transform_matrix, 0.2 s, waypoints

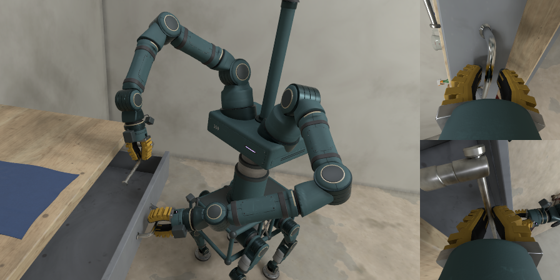R 582 -38 902, -8 29 -95, -59 76 28, 6. L 641 167 793, 67 -66 -34, -24 24 -94, 30. Camera 989 770 1474, -58 -66 -48, -78 61 10
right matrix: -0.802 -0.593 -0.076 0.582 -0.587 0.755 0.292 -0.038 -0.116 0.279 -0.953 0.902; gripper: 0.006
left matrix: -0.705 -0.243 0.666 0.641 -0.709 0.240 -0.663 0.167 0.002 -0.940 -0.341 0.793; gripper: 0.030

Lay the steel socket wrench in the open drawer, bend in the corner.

right matrix: -0.802 -0.593 -0.077 0.580 -0.587 0.756 0.291 -0.039 -0.115 0.278 -0.954 0.888; gripper: 0.001
left matrix: -0.707 -0.250 0.662 0.642 -0.708 0.252 -0.660 0.168 -0.002 -0.935 -0.355 0.792; gripper: 0.028
